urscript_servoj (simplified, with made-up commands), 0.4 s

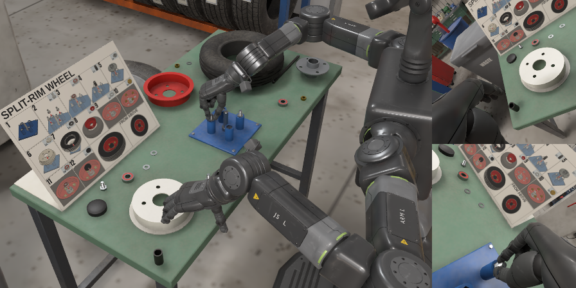R joints 89 32 -87 105 -128 67 -121, 532 -37 74, 6 3 -100, 93 36 6, 0, tips 15 35 125, 16 56 127, 7 44 68, -10 41 60, -21 40 54. L joints 63 103 -47 126 86 -63 30, 371 415 167, 0 0 -100, -100 0 0, 96, tips 15 12 123, 21 -106 124, 4 -106 125, -13 -107 122, -28 -104 102. Torso joints 247. Base. Camera 92 984 940, 29 -69 -66, -92 -38 0
right: servoj([1.5615, 0.5575, -1.5253, 1.8339, -2.2313, 1.1645, -2.1146])
right: rq_move(255)
right: set_thumb([0.015, 0.035, 0.125])
right: set_index([0.016, 0.056, 0.127])
right: set_middle([0.007, 0.044, 0.068])
right: set_ring([-0.010, 0.041, 0.060])
right: set_little([-0.021, 0.040, 0.054])
left: servoj([1.0997, 1.8049, -0.8120, 2.2074, 1.4976, -1.0952, 0.5169])
left: rq_move(0)
left: set_thumb([0.015, 0.012, 0.123])
left: set_index([0.021, -0.106, 0.124])
left: set_middle([0.004, -0.106, 0.125])
left: set_ring([-0.013, -0.107, 0.122])
left: set_little([-0.028, -0.104, 0.102])
set_torso([0.247])
set_base([0.000, 0.000, 0.0000])

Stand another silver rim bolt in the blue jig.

right: servoj([1.5611, 0.5586, -1.5252, 1.8346, -2.2316, 1.1643, -2.1147])
right: rq_move(221)
right: set_thumb([0.015, 0.028, 0.124])
right: set_index([0.014, 0.067, 0.124])
right: set_middle([0.007, 0.043, 0.073])
right: set_ring([-0.010, 0.041, 0.063])
right: set_little([-0.021, 0.038, 0.058])
set_base([0.000, 0.000, 0.0002])
